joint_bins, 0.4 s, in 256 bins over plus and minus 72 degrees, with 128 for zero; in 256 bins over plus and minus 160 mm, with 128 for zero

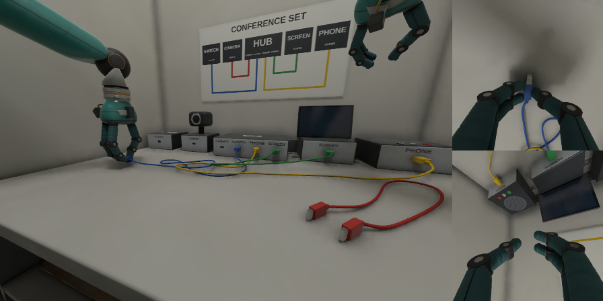R joints 146 33 -102 75 76 -73 -4, 682 13 1120, 77 -13 -63, 17 99 0, 20, tips 0 -19 145, 12 18 147, -12 18 147. L joints 88 127 -84 114 107 -68 -153, 323 539 881, -1 1 -100, 93 37 -1, 7, tips 0 13 146, 12 -10 147, -12 -12 147. Torso joints 403. Base. Head 38 12. Camera 172 58 983, 77 60 -21, 62 -79 0

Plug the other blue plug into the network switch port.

128 128 128 128 128 128 128 40 128 128 128 128 128 128 128 128 128 127 127 126 128 128 130 127 0 128 145 136 128 115 134 128 115 133 128 128 128 128 128 128
